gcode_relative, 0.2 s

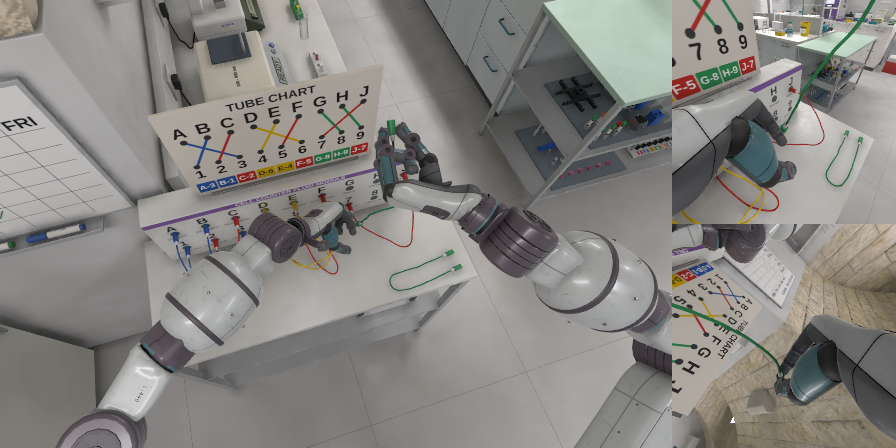R 797 -164 1484, 98 0 17, -1 100 5, 0, tips 22 43 153, 24 72 155, 9 56 78. L 806 -101 1089, -27 -43 -86, -85 53 1, 17, tips 21 -32 153, 23 -84 155, 9 -54 93. Base. Camera 427 47 2002, 42 -13 -90, -29 -96 0

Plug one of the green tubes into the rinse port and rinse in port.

T1 G91 G1 X0.0 Y0.0 Z0.0 A0.0 B0.0 C0.0 S0.6
T1 M100 (middle) 0.0 -1.0 0.9
T2 G91 G1 X0.0 Y0.0 Z0.0 A0.0 B0.0 C0.0 S16.9
